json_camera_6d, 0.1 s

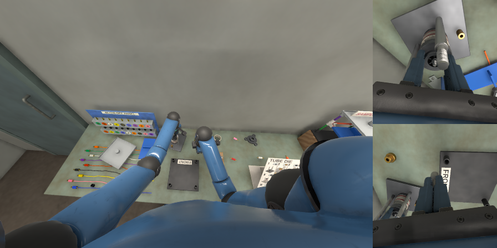R 76 164 779, -3 52 85, 12 85 -52, 6. L -92 81 926, -7 53 85, -75 53 -40, 36. Base. Camera 902, 0 -59 -81
{"right": {"position": [0.076, 0.164, 0.779], "rotation": [0.992, -0.089, 0.091, 0.123, 0.848, -0.516], "gripper": 0.006}, "left": {"position": [-0.092, 0.081, 0.926], "rotation": [0.661, 0.659, -0.359, -0.747, 0.534, -0.395], "gripper": 0.036}, "base": [0.000, 0.000, 0.000]}

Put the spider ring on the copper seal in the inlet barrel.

{"right": {"position": [0.076, 0.164, 0.779], "rotation": [0.992, -0.089, 0.091, 0.123, 0.848, -0.516], "gripper": 0.000}, "left": {"position": [-0.092, 0.080, 0.926], "rotation": [0.662, 0.658, -0.358, -0.746, 0.540, -0.389], "gripper": 0.051}, "base": [0.000, 0.000, 0.000]}
